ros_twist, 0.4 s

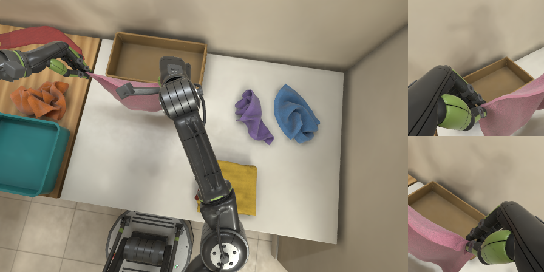R 686 -126 317, 1 24 -97, 99 15 5, 0, tips 17 41 124, 22 55 127, 4 48 124, -13 47 122, -28 49 109. L 689 103 314, -4 -46 -89, -98 18 -5, 0, tips 17 -38 125, 22 -51 126, 4 -45 125, -13 -47 122, -27 -49 109. Base. Camera 445 -270 897, 19 3 -98, 15 -99 0

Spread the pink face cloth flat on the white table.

right_twist: {linear: {x: 0.048, y: -0.032, z: -0.042}, angular: {x: -0.06, y: -0.37, z: -0.01}}
right_gripper: {position: 0.000}
right_thumb: {thumb_x: 0.000, thumb_y: 0.000, thumb_z: 0.000}
right_index: {index_x: 0.000, index_y: 0.000, index_z: 0.000}
right_middle: {middle_x: 0.000, middle_y: 0.000, middle_z: 0.000}
right_ring: {ring_x: 0.000, ring_y: 0.000, ring_z: 0.000}
right_little: {little_x: 0.000, little_y: 0.000, little_z: 0.000}
left_twist: {linear: {x: 0.051, y: -0.020, z: -0.032}, angular: {x: 0.20, y: -0.35, z: 0.02}}
left_gripper: {position: 0.000}
left_thumb: {thumb_x: 0.000, thumb_y: 0.000, thumb_z: 0.000}
left_index: {index_x: 0.000, index_y: 0.000, index_z: 0.000}
left_middle: {middle_x: 0.000, middle_y: 0.000, middle_z: 0.000}
left_ring: {ring_x: 0.000, ring_y: 0.000, ring_z: 0.000}
left_little: {little_x: 0.000, little_y: 0.000, little_z: 0.000}
cmd_vel: {linear: {x: 0.000, y: 0.000}, angular: {z: 0.000}}
